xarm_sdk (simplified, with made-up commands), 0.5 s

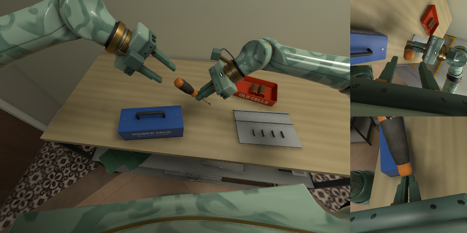R 461 -122 148, 1 66 -75, 100 2 3, 5. L 459 -4 263, 0 -71 -71, -1 -71 71, 47. Base. Camera 142 -6 521, 54 -5 -84, -9 -100 0
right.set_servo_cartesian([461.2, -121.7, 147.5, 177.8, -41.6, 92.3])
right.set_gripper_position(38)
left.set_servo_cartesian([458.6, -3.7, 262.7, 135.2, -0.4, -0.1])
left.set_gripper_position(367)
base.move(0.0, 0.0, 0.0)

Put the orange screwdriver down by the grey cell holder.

right.set_servo_cartesian([451.8, -226.5, 114.8, 181.0, -29.1, 87.7])
right.set_gripper_position(4)
left.set_servo_cartesian([459.3, 1.6, 269.7, 135.2, -0.3, -0.3])
